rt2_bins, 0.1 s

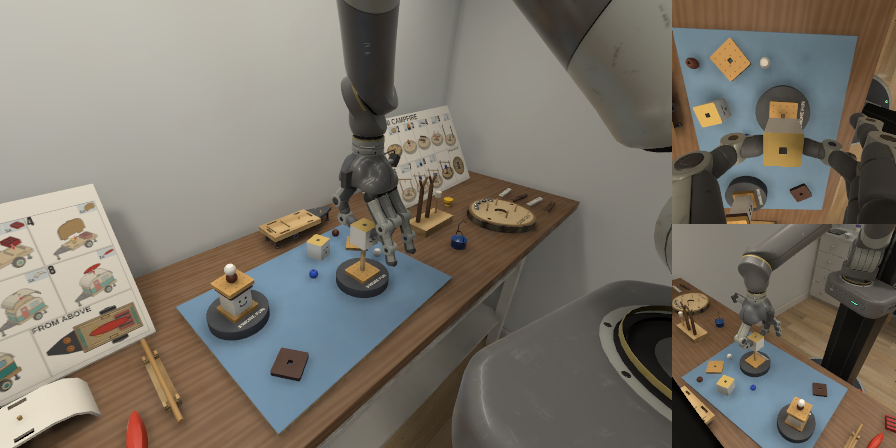R 557 -1 938, -1 0 -100, -96 -29 1, 38, tips 0 -33 157, 30 94 177, 0 29 160, -30 94 176. Base. Camera 48 324 1297, 78 -39 -49, -45 -89 0

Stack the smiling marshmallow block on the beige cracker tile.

0 128 128 121 128 128 128 215 128 128 128 128 128 128 128 128 128 128 128 128 128 128 128
